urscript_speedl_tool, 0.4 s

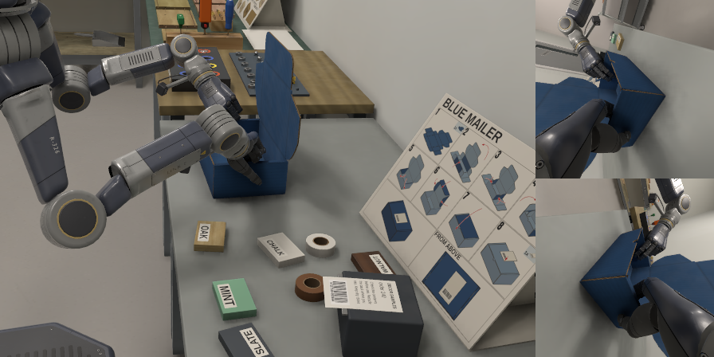R 14 605 1185, 55 82 19, -24 -7 97, 5, tips 14 40 123, 23 60 125, 7 61 124, -10 43 56, -22 42 51. L -47 606 1433, 57 82 8, -23 7 97, 5, tips 15 -49 123, 23 -68 125, 6 -68 125, -10 -44 56, -22 -42 51. Base. Camera 649, 3 45 89, 100 -7 0

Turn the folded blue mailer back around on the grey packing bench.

speedl(in_tool([0.000, 0.000, 0.001, 0.00, 0.00, 0.00]), a=5) # right
rq_move(254) # right
set_thumb([-0.001, -0.007, 0.003]) # right
set_index([0.001, 0.002, 0.002]) # right
set_middle([-0.001, 0.002, 0.002]) # right
set_ring([0.000, 0.000, 0.000]) # right
set_little([0.000, 0.000, 0.000]) # right
speedl(in_tool([0.000, 0.000, 0.001, 0.00, 0.00, 0.00]), a=5) # left
rq_move(255) # left
set_thumb([0.002, 0.002, 0.000]) # left
set_index([0.000, 0.000, 0.000]) # left
set_middle([0.000, 0.000, 0.000]) # left
set_ring([0.000, 0.000, 0.000]) # left
set_little([0.000, 0.000, 0.000]) # left
set_base([0.004, 0.101, -0.188])
